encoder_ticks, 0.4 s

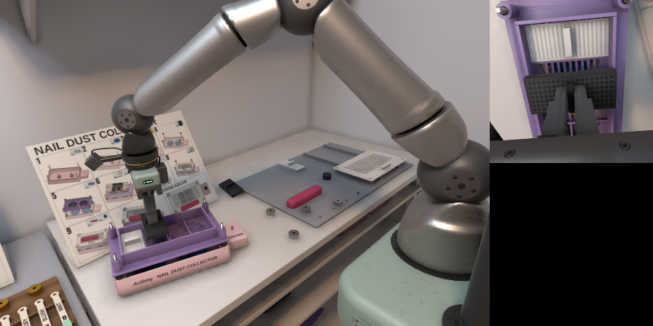R joints -26 38 19 89 -14 55 -24, 485 363 127, 0 0 -100, 96 -28 0, 7. Torso joints 498. Base. Camera -107 587 492, 71 -59 -39, -66 -75 -5
1751,2484,2265,3056,1887,2677,1772,7,498,0,0,2048

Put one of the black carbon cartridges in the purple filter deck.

1751,2489,2265,3058,1886,2669,1773,0,497,0,0,2048
